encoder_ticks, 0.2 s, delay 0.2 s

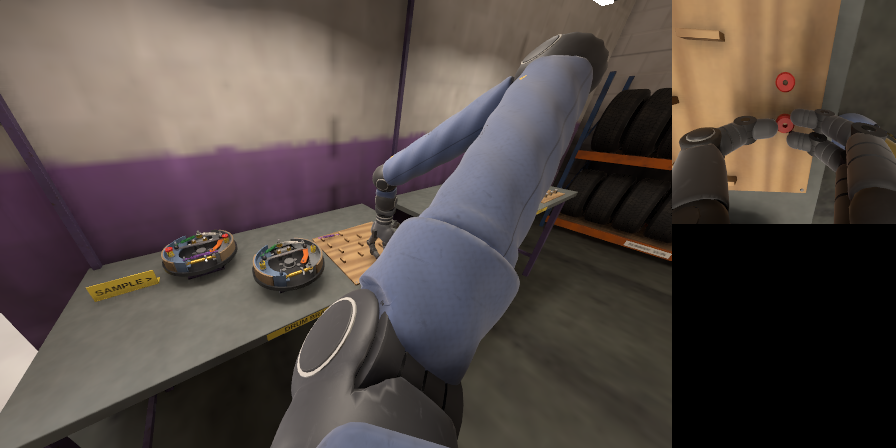R joints 42 138 -84 114 -49 19 -59, 81 -877 20, 0 0 -100, -70 72 0, 12, tips 0 -19 158, 15 17 160, -15 14 159. Torso joints 599. Base. Head -76 27. Camera 72 -99 576, 22 -86 -46, -97 -24 0
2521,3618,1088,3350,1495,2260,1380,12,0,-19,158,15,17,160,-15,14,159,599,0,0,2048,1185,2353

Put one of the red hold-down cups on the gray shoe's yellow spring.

2492,3626,1189,3374,1450,2291,1471,0,0,-15,158,15,12,158,-15,12,159,599,0,0,2048,1185,2353
